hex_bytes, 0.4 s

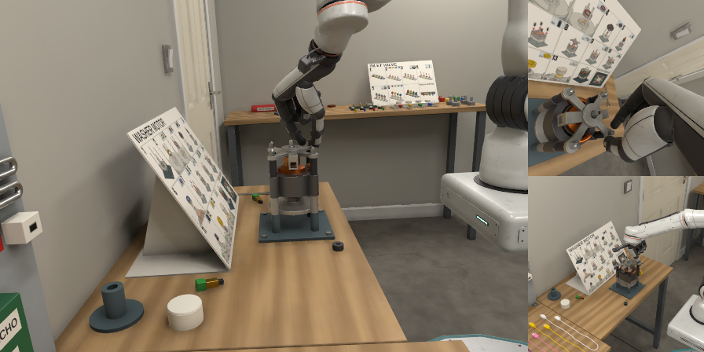R 88 170 913, 22 95 23, -72 0 69, 6, tips 21 46 177, 22 85 178, 9 62 105, -14 57 94, -30 55 85. Base. Camera 1165, -2 27 96, 100 6 0

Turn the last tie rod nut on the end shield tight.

7EE7F8800711996596F39800800800806814810800800800800800800800800800800800800
